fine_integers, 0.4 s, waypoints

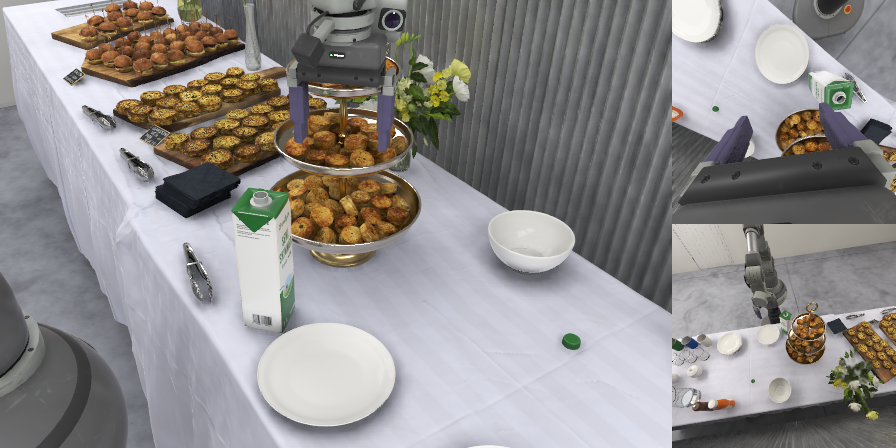R 334 -360 363, 0 0 -100, 0 100 0, 94. Camera -357 -519 703, 81 20 -55, 23 -97 0
33446,-36025,36298,-3,31414,6,9400

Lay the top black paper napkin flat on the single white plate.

34069,-34333,36298,-3,31414,6,5400
